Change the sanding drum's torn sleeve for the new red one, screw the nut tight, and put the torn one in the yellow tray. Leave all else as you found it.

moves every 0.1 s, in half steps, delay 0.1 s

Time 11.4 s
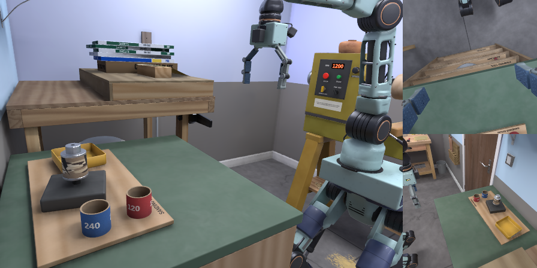C516 R547520460499600500556501417138e634463471

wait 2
B500502499
B501503497
B502505495
B502506493
B502508492
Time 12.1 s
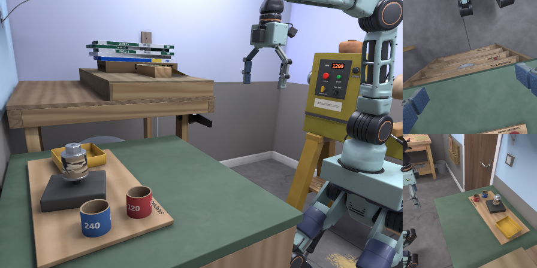C516 R547520459499600500555501416138e634463470

B502510491
B503511490
B504512488
B504514486
B504515485
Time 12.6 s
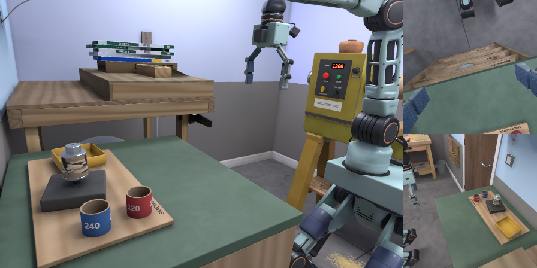C516 R548520458499600500551501414138e635463465

B505517484
B506518483
B506520481
B506520480
B506522478
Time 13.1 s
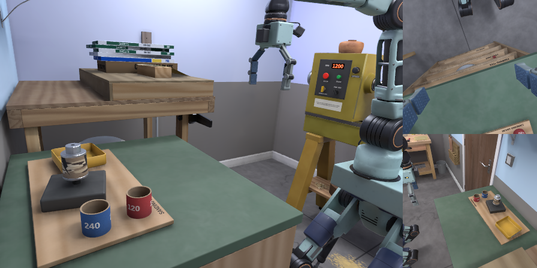C516 R550520455499600500546501411138e637463457

B507524476
B508525476
B508526475
B508527474
B508528473
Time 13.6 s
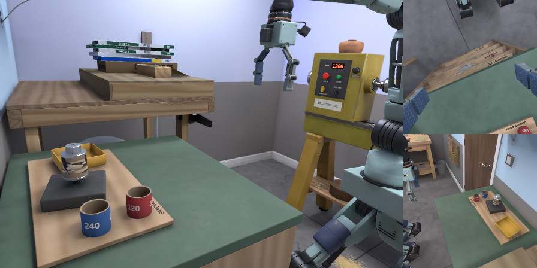C516 R552520451499600500537500407138e639463445

B509529471
B509530470
B510531469
B510532469
B510534467
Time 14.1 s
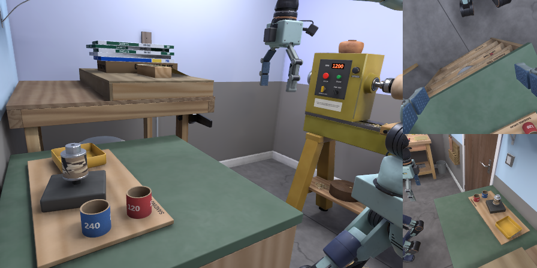C516 R554520446499600500526500404138e640463431

B510535466
B511534466
B511535466
B511536465
B512538463
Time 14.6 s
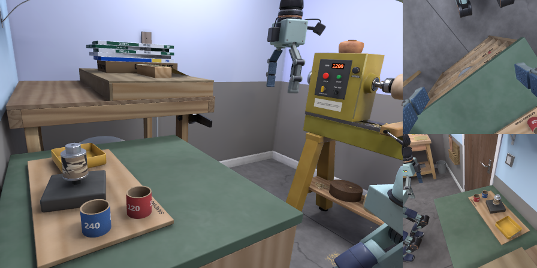C516 R555520441499600500515500401138e639463414

B512537464
B512538463
B512538462
B512539461
B512539461
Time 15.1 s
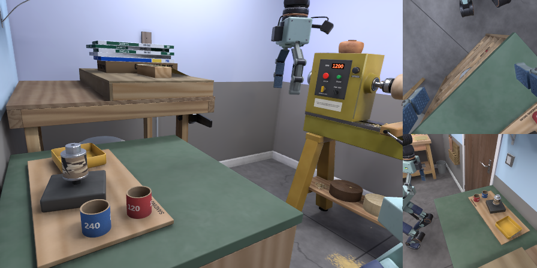C516 R556520433500600500499500400138e635463395

B512540462
B513540462
B513540460
B512539461
B512540461
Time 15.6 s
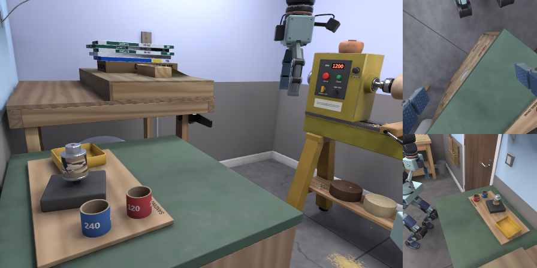C516 R556520426500600501484501401138e628463377

B513541460
B513540460
B513540461
B513540461
B512540461
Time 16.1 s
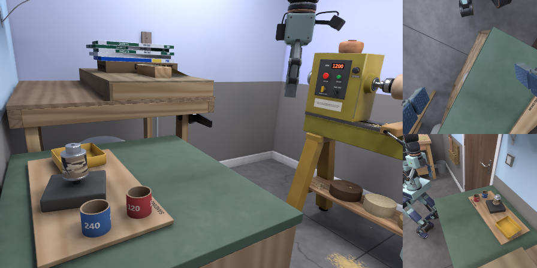C516 R555520419500600501469500405138e618463359

B512540461
B512540461
B512539462
B512537463
B512538463
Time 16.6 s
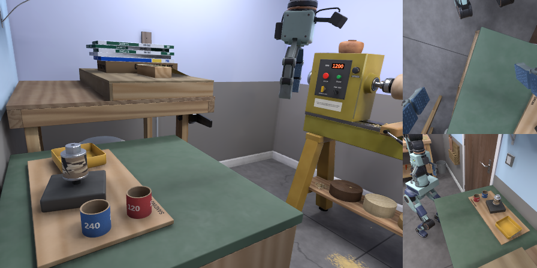C516 R552520412500600501456500410138e606463344

B512538463
B512537464
B511535465
B511535466
B510534467
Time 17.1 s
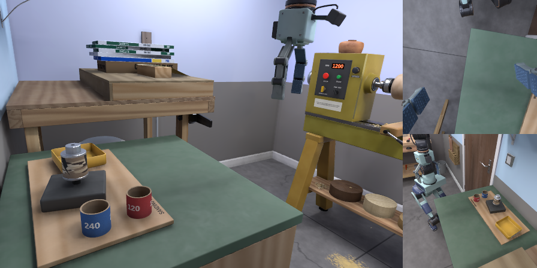C516 R549520406500600501444500417138e593463331

B510533468
B510532468
B510531469
B509531470
B509530471
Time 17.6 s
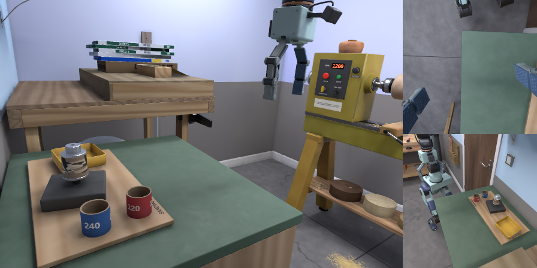C516 R546520401500600501434500425138e580463321

B509529472
B508527473
B508526474
B508525476
B507524477
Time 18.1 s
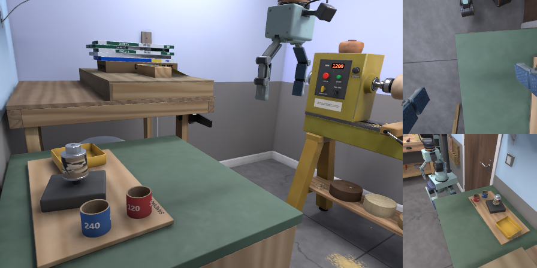C516 R543520398500600501426500432138e568463314

B506523478
B506521479
B506520480
B506518482
B505517483
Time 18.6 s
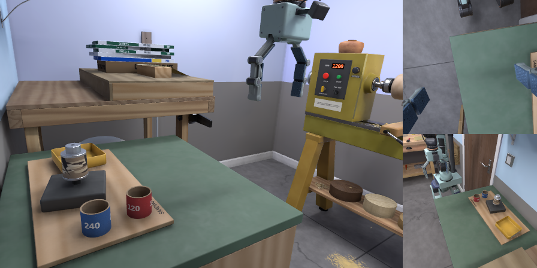C516 R540520395500600501421501438138e558463310

B504516485
B504514486
B504513488
B503511489
B503510490
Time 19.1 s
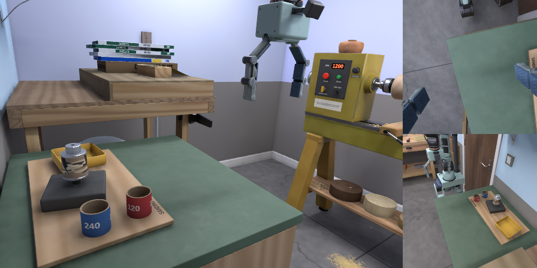C516 R538520393500600501418501443138e551463307

B503508492
B502507494
B501505495
B501503497
B501502498
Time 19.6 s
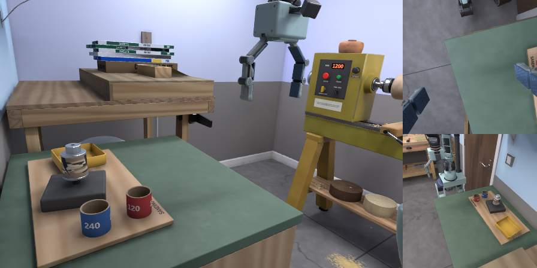C516 R537520392500600501417501445138e547463306

hold
hold
hold
hold
R500492500e500492500
R500478500e500478500
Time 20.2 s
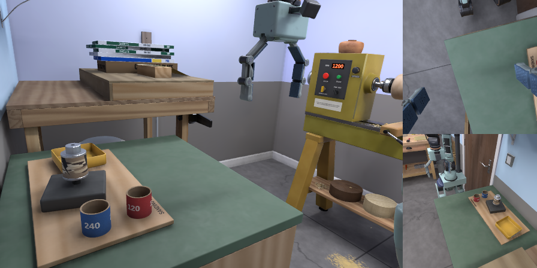C516 R536520392500600501416501445138e547463306

R500462500e500464500
R500452500e499458501
R500448500e499458501
R500456500e500460500
R500460500e500460500
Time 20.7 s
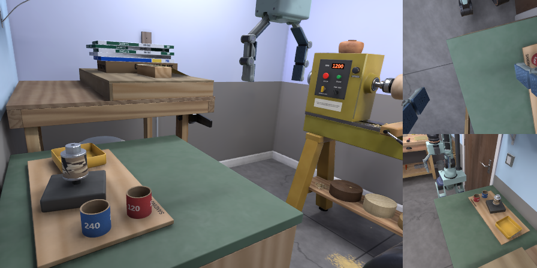C516 R537509392500600501416501445138e547454306

R500462500e500460500
R500472500e501460499
Re501476499
hold
hold
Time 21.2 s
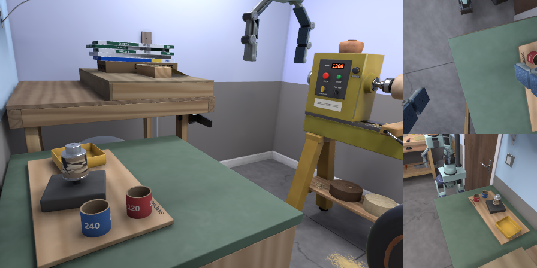C516 R537501392500600501416501445138e547444306

hold
hold
R489508501500506500500
R477518501500514500500
R459536501500528500500
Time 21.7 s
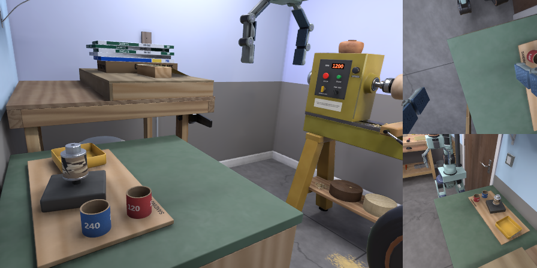C516 R535502392500600501415501448138e547444306

R441550500500538500500
R426562501500546500500
R421568501500552500500
R421564501500552500500
R416560500500552500500
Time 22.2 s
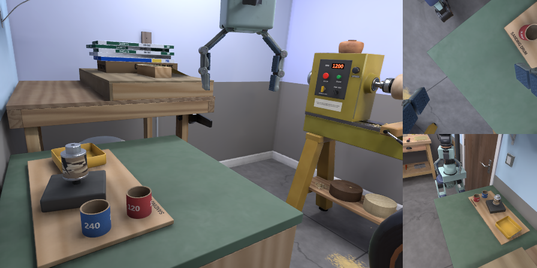C516 R517518393501600500401501486138e543445308

R409554502501554501500
R408548500501554501460
R405538500501554501460
R400532501501554501460
R397522501501552501460
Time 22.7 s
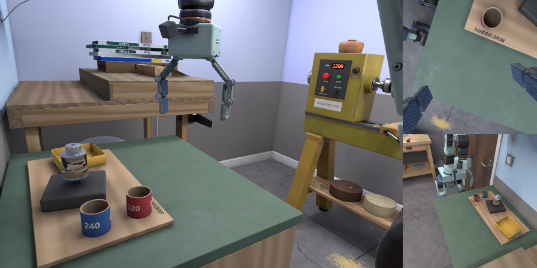C516 R491531393501600500407501537124e533448315

R397516501501552501460
R397512501500552503460
R397510501500552503471
R397510501500552500500
R397512501500552500500
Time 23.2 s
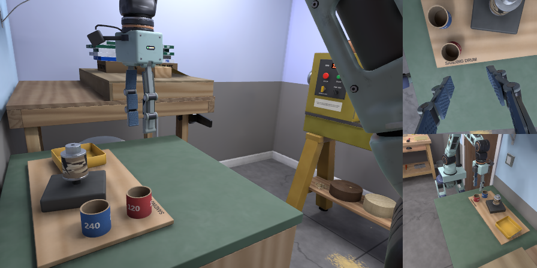C516 R463535393501600500437501577060e517455322

R395514502501552501500
R398514502501552501500
R402514500501548501500
R414514500501542501500
R439510502501532501500
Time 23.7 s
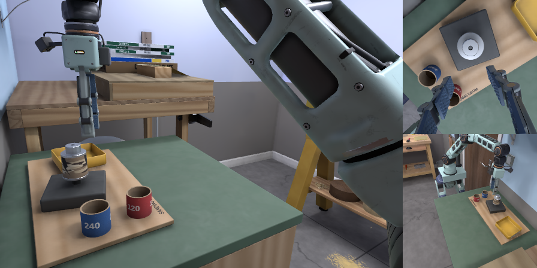C516 R435539393501600500479500598060e497471329

R462506500501520501500
R483502501
R494500500500502503500
hold
hold
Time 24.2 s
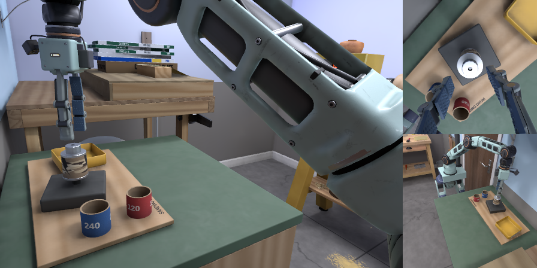C516 R428540393500600500493500600060e491479333

R499508501500516500484
R496516502500534500500
R493522502500548500500
R493522502500554500500
R494524500500558500500
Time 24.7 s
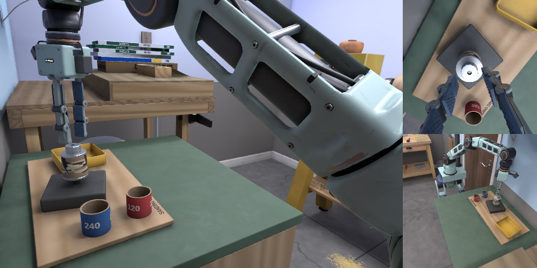C516 R427543393500600500515500599044e490480332

R497526500500554500500
R497524500500550500500
R500518500501540499479
R501510501501522499500
R500502500500508500500
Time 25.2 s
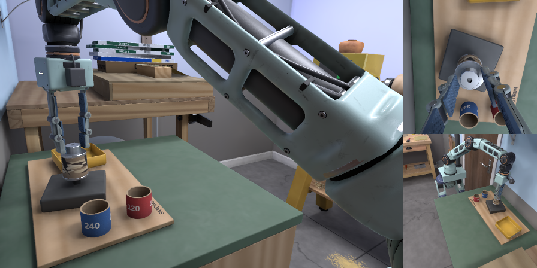C516 R426549393500600500561500579037e488481331

hold
hold
hold
hold
R500500500500500500490
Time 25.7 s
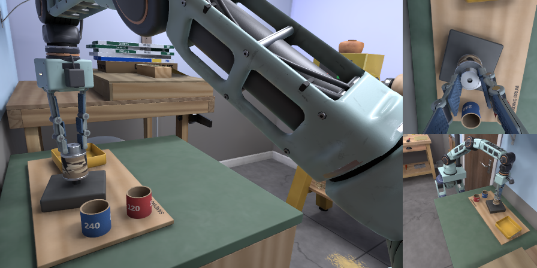C516 R426550393500600500562500578031e488482331

hold
hold
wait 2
R500504500500496500500
R500508500500488500500
R500510500500470500500
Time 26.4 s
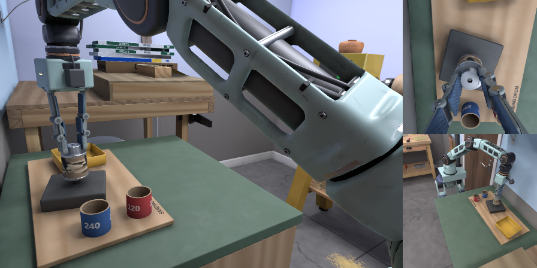C516 R426550393500600500561500580031e487482331

R500510500500448500500
R500510500500420500500
R500508500500398500500
R500508500499386499500
R500508500499386499500
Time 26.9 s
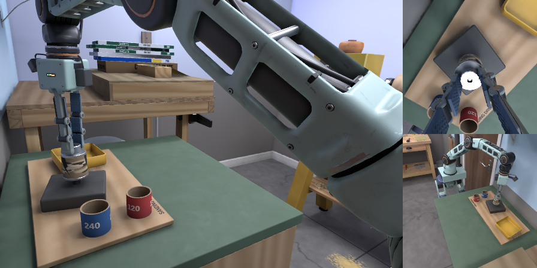C516 R426549393500600501497499600031e489480332

R500508500497384500500
R500508500497388500500
R500508500497386500500
R500508500497386500500
R500506500499386499500
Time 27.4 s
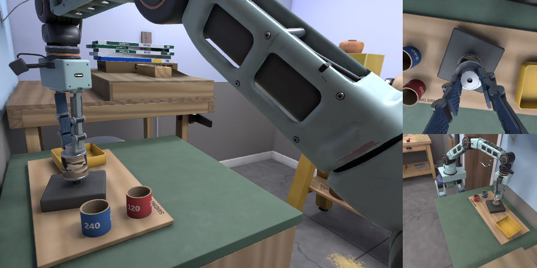C516 R426549393500600501410499544031e492479335

R500506500499386499500
R501506501499386499500
R501506501499386499500
R501506501499386499500
R501506501499384499500
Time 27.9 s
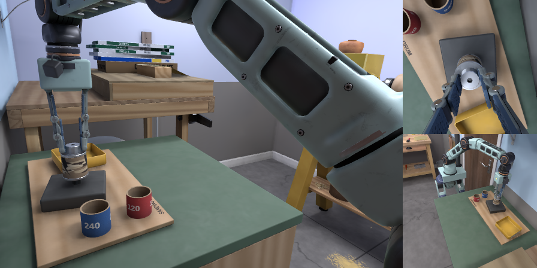C516 R426549393499600501418500442031e495479338

R501506501499386499500
R501506501499386499500
R501504501499384499500
R501504501499384499500
R501504501499384499500
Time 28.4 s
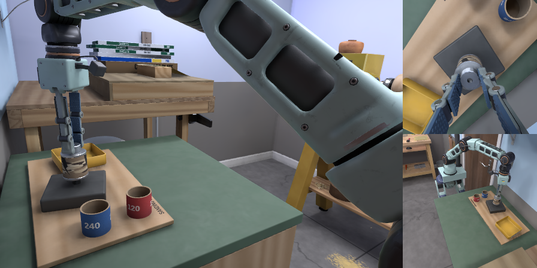C516 R426549393500600500512500401031e497480341

R501504501499388499500
R501504501499386499500
R501504501497384500500
R501504501497386500500
R501504501499386499500
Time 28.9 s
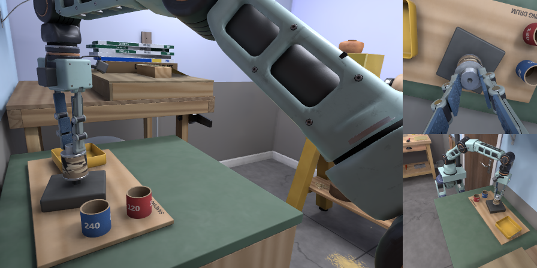C516 R426549393500600500593500463031e500481345

R501502501500386500500
R501502501499384499500
R501502501499388499500
R501502501500396500500
R501502501500436500500
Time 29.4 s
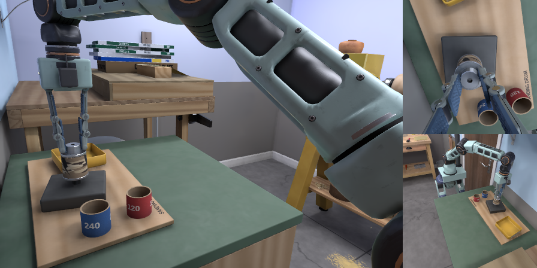C516 R426549393500600500577500564031e501482348

R501502501500476500500
hold
hold
R501502501500502500510
hold
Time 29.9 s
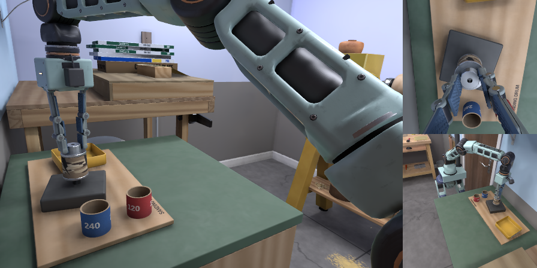C516 R426549393500600500563500577031e502483349

hold
hold
R499500499500508500500
R500500500500548500500
R500500500500594500500
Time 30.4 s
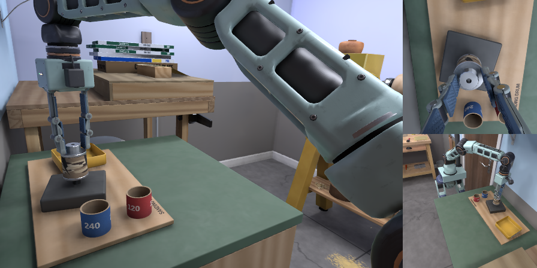C516 R426549393500600500569500572041e502483349

R500498500500616500500
R499500499500618500500
R499500499501616499500
R500500500501616499500
R500500500500616500500
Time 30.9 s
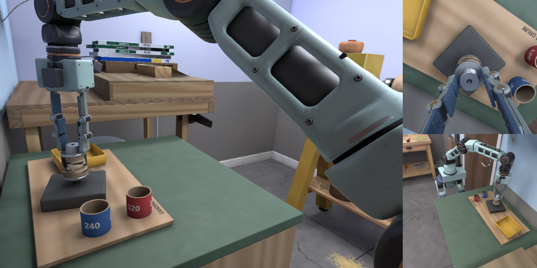C516 R426549393500600500596500473041e500481346

R501500501500618500500
R500500500501616499500
R500500500501616499500
R500498500500618500500
R500498500500618500500
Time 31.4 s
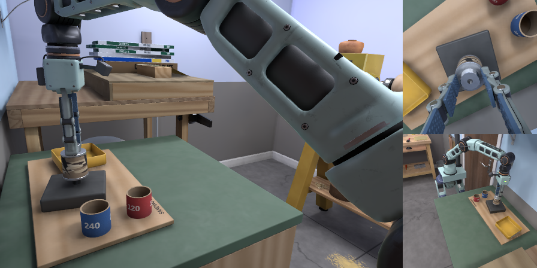C516 R426549393500600500518500402041e498480342

R497500500500616500500
R497500500501616499500
R500500500501616499500
R501500499500620500500
R500500500500620500500
